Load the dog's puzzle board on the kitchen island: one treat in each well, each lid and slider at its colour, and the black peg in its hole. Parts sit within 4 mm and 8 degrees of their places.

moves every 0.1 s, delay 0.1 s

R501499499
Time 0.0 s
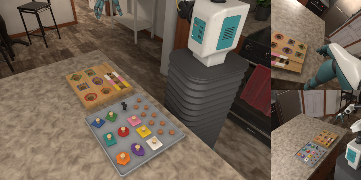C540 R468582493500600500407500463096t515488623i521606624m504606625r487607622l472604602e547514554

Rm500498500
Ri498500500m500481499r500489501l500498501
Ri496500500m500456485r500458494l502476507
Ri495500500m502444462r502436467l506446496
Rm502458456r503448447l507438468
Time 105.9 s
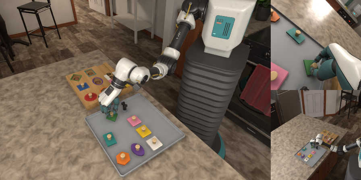C540 R473659394500600499420500440003t515532624i517556626m506544570r490540562l479539556e542640465

R501488501i501488496m500500497r500500497
R498479504m500500497r500500497l500500498
R492472511
R484470522500499500500m500500497r500501498l500501498
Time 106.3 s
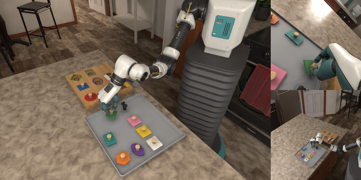C540 R472653396500600499420500440003t515532624i516556626m506544566r490540559l479540553e540638464

R474474535500498500500
R467482544500497500500
R464488547500497500500m500501498r499501499l500501499
R463492547499497500500
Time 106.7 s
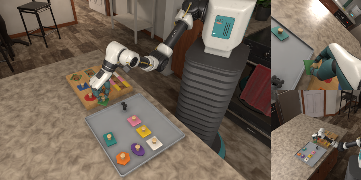C540 R459646411500600499422500437003t515532624i516556626m506545564r490541557l479541552e527637476

R463495548499497500500
R464497547499497500500r500501499
R463497548499497501500
R463498548499497501500
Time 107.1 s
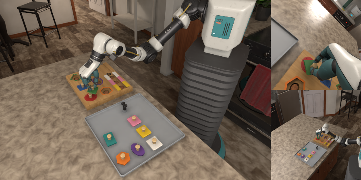C540 R444645429500600498425499434004t515532624i516556626m506545563r490542556l478542551e515633495

R463499548
R463499547499498500500
R464500547499497500500
R465500545499497500500
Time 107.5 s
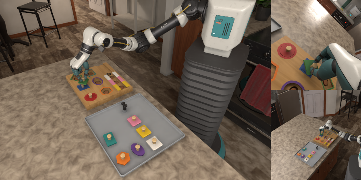C540 R429646447500600497427498431004t515532624i516556626m506545563r490542556l478542551e507625511

R468502542500497501500
R474504534
R482507525500499501500
R490508515499499500500
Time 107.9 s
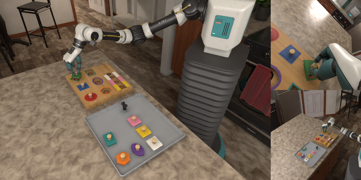C540 R417648461500600496429497429004t515532624i516556626m506545563r490542556l478542551e503619517

R496507507
R500504502
hold
hold
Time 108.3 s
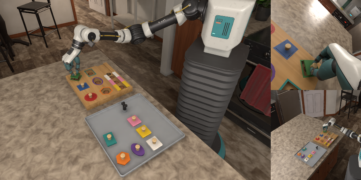C540 R416651463500600496430497429004t515532624i516556626m506545563r490542556l478542551e503619517

hold
R502501501
R502504501499501500500
R503506501
R502505501
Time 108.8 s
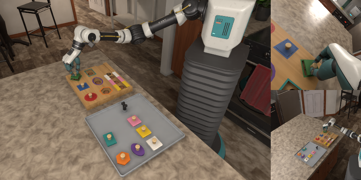C540 R416652463500600495429497429004t515532624i516556626m506545563r490542556l478542551e503619518

R502504501
R502504500
R502503500
R502503500
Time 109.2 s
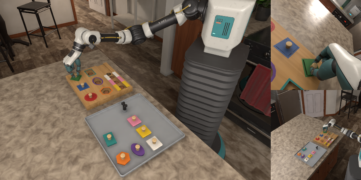C540 R416655463500600495429497429004t515532624i516556626m506545563r490542556l478542551e504620518

hold
hold
hold
R501498500t501509498i501491497r500501500
R502497501t500503499i500497499
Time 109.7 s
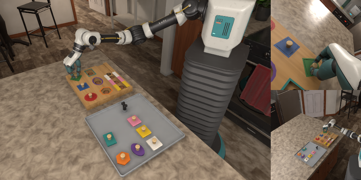C540 R416655463500600495429497429004t515532624i516556626m506545563r490542556l478542551e504620517

R502496501t500499500i500501500r500499500
R502495501t500497500i500503500r500499500
R502490500t500495500i499505500
R503484498t500483500i499520499m500498503r500500503l500500503
